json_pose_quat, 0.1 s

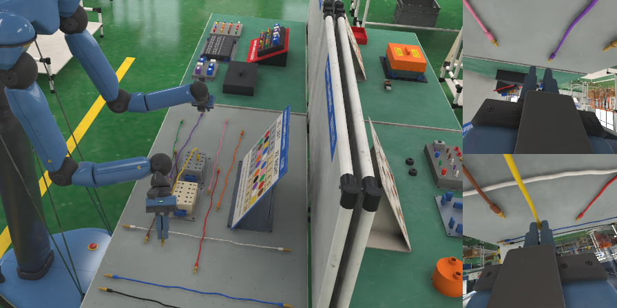R 520 -321 46, 16 -60 -78, 99 12 10, 8. L 534 493 63, 4 69 -72, -100 6 0, 16. Base. Camera 800 -1505 1189, -6 83 -56, 99 11 6
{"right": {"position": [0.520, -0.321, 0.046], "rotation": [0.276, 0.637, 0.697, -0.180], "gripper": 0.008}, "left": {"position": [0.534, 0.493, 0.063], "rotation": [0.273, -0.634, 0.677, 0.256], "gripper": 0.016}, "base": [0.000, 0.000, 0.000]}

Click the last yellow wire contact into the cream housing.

{"right": {"position": [0.524, -0.312, 0.085], "rotation": [0.299, 0.678, 0.660, -0.127], "gripper": 0.000}, "left": {"position": [0.576, 0.480, 0.071], "rotation": [0.261, -0.647, 0.673, 0.248]}}
